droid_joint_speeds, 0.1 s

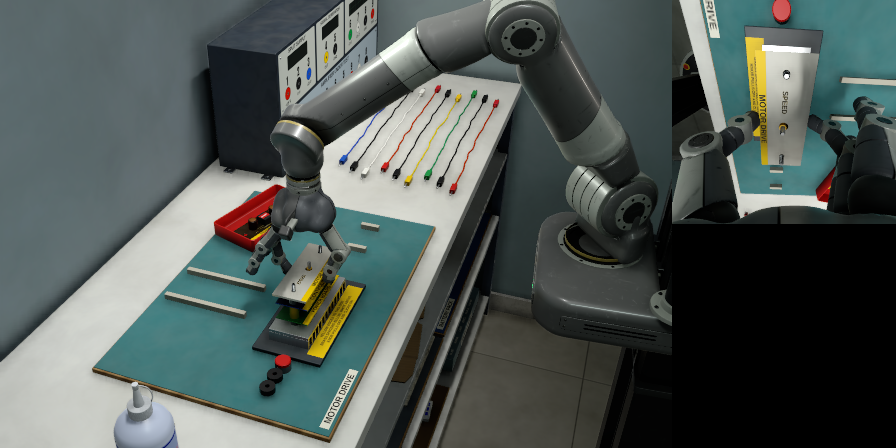R joints -34 28 -26 104 -1 60 -9, 575 123 133, 0 0 -100, 100 -10 0, 62, tips 0 -44 176, 30 99 175, 0 41 178, -30 102 174. Torso joints 860. Base. Camera 207 1214 992, 23 -80 -55, -96 -27 -1

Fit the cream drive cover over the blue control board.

[0.01, -0.03, -0.01, 0.02, -0.01, 0.01, -0.02, 0.69, 0.000, -0.020, 0.000, 0.000, 0.000, 0.000, 0.000, 0.040, 0.000, 0.000, -0.020, 0.020, 0.000, 0.000, 0.000, 0.00]
